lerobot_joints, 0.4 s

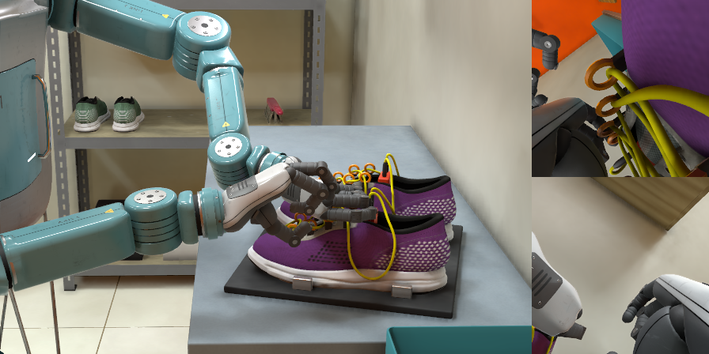R joints 37 27 -43 94 -50 -20 94, 645 -94 151, 77 39 -51, 52 7 85, 24, tips 16 20 107, 17 75 108, 6 43 74. L joints 85 9 -113 73 -21 -55 37, 698 19 131, 92 37 -13, -37 93 -3, 24, tips 15 -19 107, 17 -74 107, 6 -44 71. Torso joints 284. Base. Camera 834 -1166 555, -23 92 -31, 97 24 1
{"right_j1.pos": 36.6, "right_j2.pos": 26.6, "right_j3.pos": -43.4, "right_j4.pos": 93.8, "right_j5.pos": -49.7, "right_j6.pos": -19.5, "right_j7.pos": 93.9, "right_grip.pos": 25, "right_thumb_x.pos": 16.4, "right_thumb_y.pos": 19.9, "right_thumb_z.pos": 106.7, "right_index_x.pos": 16.7, "right_index_y.pos": 74.5, "right_index_z.pos": 108.0, "right_middle_x.pos": 5.8, "right_middle_y.pos": 43.1, "right_middle_z.pos": 74.2, "left_j1.pos": 85.1, "left_j2.pos": 9.1, "left_j3.pos": -113.4, "left_j4.pos": 72.9, "left_j5.pos": -20.7, "left_j6.pos": -54.8, "left_j7.pos": 36.8, "left_grip.pos": 25, "left_thumb_x.pos": 15.4, "left_thumb_y.pos": -19.3, "left_thumb_z.pos": 107.0, "left_index_x.pos": 16.7, "left_index_y.pos": -73.6, "left_index_z.pos": 107.4, "left_middle_x.pos": 6.5, "left_middle_y.pos": -43.9, "left_middle_z.pos": 71.4, "t1.pos": 283.9, "forward.pos": 0.0, "left.pos": 0.0, "turn_left.pos": 0.0}

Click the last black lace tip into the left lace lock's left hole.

{"right_j1.pos": 38.1, "right_j2.pos": 28.1, "right_j3.pos": -45.5, "right_j4.pos": 95.2, "right_j5.pos": -45.6, "right_j6.pos": -22.3, "right_j7.pos": 92.2, "right_grip.pos": 25, "right_thumb_x.pos": 16.3, "right_thumb_y.pos": 19.6, "right_thumb_z.pos": 106.7, "right_index_x.pos": 16.7, "right_index_y.pos": 74.6, "right_index_z.pos": 108.0, "right_middle_x.pos": 5.7, "right_middle_y.pos": 43.0, "right_middle_z.pos": 73.4, "left_j1.pos": 85.0, "left_j2.pos": 9.1, "left_j3.pos": -113.4, "left_j4.pos": 72.9, "left_j5.pos": -20.8, "left_j6.pos": -54.8, "left_j7.pos": 36.9, "left_grip.pos": 27, "left_thumb_x.pos": 17.0, "left_thumb_y.pos": -17.0, "left_thumb_z.pos": 106.1, "left_index_x.pos": 16.6, "left_index_y.pos": -74.4, "left_index_z.pos": 107.3, "left_middle_x.pos": 6.5, "left_middle_y.pos": -43.3, "left_middle_z.pos": 74.3, "t1.pos": 283.9, "forward.pos": 0.0, "left.pos": 0.0, "turn_left.pos": 0.0}
